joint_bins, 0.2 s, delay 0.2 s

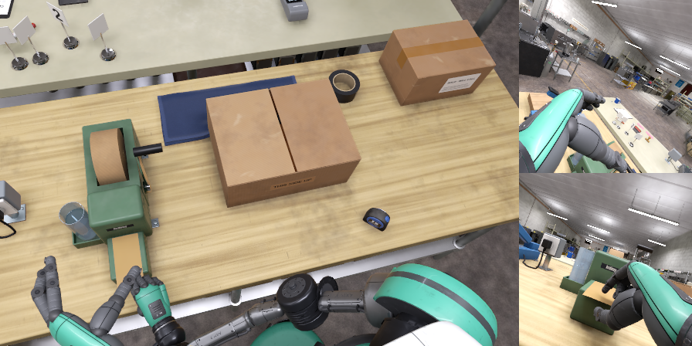R joints 41 -14 -85 42 -48 -80 129, 557 95 76, 78 -6 -62, 55 -40 73, 15, tips 15 25 124, 16 68 125, 6 44 74, -10 40 66, -22 39 60. L joints 48 24 -11 137 23 -92 95, 464 121 586, 63 -72 -29, -77 -61 -18, 96, tips 15 12 123, 21 -106 124, 4 -106 125, -13 -107 122, -28 -104 102. Torso joints 423. Camera 219 106 1202, 24 -39 -89, -77 -64 7

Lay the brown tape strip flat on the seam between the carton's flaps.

128 130 129 132 128 127 126 15 128 128 128 128 126 128 128 128 128 128 128 128 128 128 128 128 128 128 128 128 128 128 255 128 128 128 128 128 128 128 128 128 128 128 128 128 128 128 128
